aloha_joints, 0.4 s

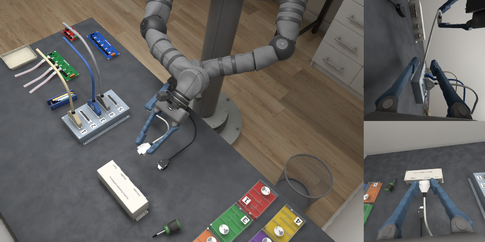R joints 55 9 -43 65 18 -97 -84, 807 -233 150, 69 -48 -54, -57 -82 0, 31. L joints 58 -1 -102 73 -24 -57 17, 613 -245 71, 81 -57 -9, -11 -30 95, 36. Camera 1351 -134 1073, -58 0 -82, -11 99 8
[1.006, -0.021, -1.788, 1.278, -0.420, -0.987, 0.301, 0.29, 0.963, 0.164, -0.754, 1.135, 0.307, -1.700, -1.465, 0.25]

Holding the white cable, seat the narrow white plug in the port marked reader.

[1.005, -0.023, -1.789, 1.267, -0.426, -0.980, 0.306, 0.00, 0.964, 0.164, -0.754, 1.135, 0.307, -1.699, -1.466, 0.00]
